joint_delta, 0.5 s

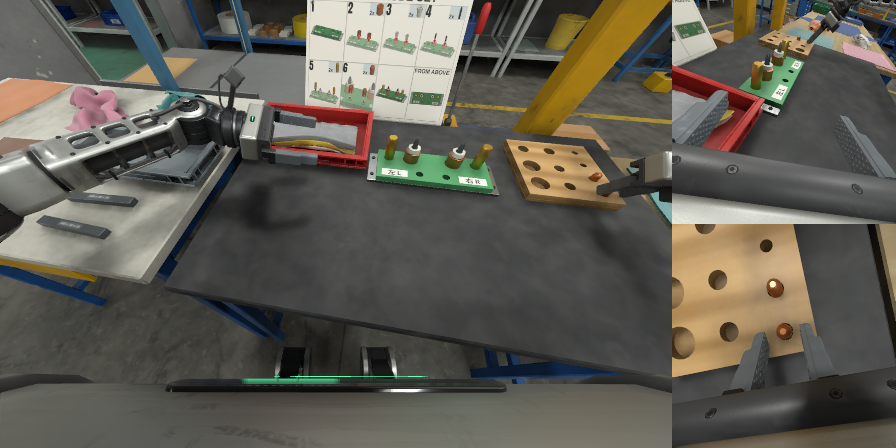R joints 91 92 -100 88 -93 54 7, 436 -580 865, 46 -8 -88, -18 -98 0, 33. L joints 68 46 -78 86 -27 46 -86, 504 51 938, 7 -98 -21, -100 -7 0, 110. Torso joints 341. Base. Head 0 55. Camera 112 0 1204, 57 0 -82, 0 -100 0

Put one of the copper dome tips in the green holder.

R493498495499500488501500 B500500500
